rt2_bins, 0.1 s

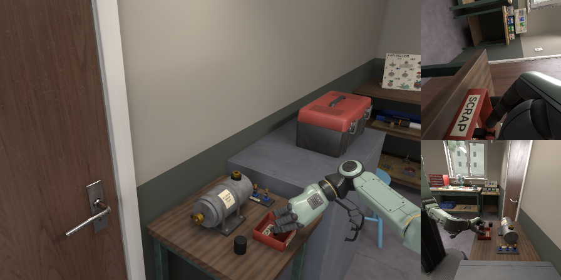R 517 71 43, 63 33 -70, -35 93 12, 10, tips 19 35 149, 20 77 151, 8 53 88, -13 48 79. Camera -17 660 673, 77 -49 -41, -54 -84 1

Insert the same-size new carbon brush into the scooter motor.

0 128 128 133 128 128 128 232 128 128 128 128 128 128 128 128 128 128 128 128
